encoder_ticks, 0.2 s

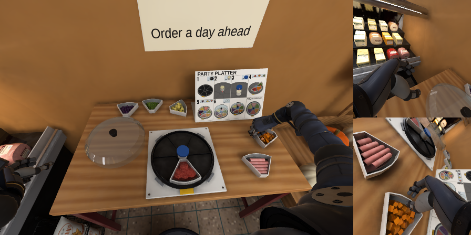R joints 26 55 -16 43 91 -82 -117, 454 -580 887, 12 -12 -99, 23 97 -9, 12, tips 15 33 124, 24 60 125, 6 61 125, -10 40 66, -21 39 60. L joints -14 63 -9 127 -1 -60 136, 498 372 1046, 70 -33 -64, -42 -91 0, 52, tips 15 -13 124, 24 -80 125, 6 -80 125, -10 -40 66, -22 -39 60. Torso joints 836. Base. Head -17 47. Camera 126 -23 1546, 65 -20 -73, -29 -96 0
2349,2676,1863,2532,3087,1118,720,12,15,33,124,24,60,125,6,61,125,-10,40,66,-21,39,60,1888,2759,1944,3495,2040,1363,3596,52,15,-13,124,24,-80,125,6,-80,125,-10,-40,66,-22,-39,60,836,0,0,2048,1853,2586

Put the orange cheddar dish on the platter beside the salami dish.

2354,2673,1861,2520,3084,1119,712,5,15,37,124,24,56,125,6,56,125,-10,40,66,-21,39,60,1888,2759,1944,3495,2040,1363,3596,52,15,-13,124,24,-81,125,7,-81,125,-10,-40,66,-22,-39,60,836,0,0,2048,1853,2586
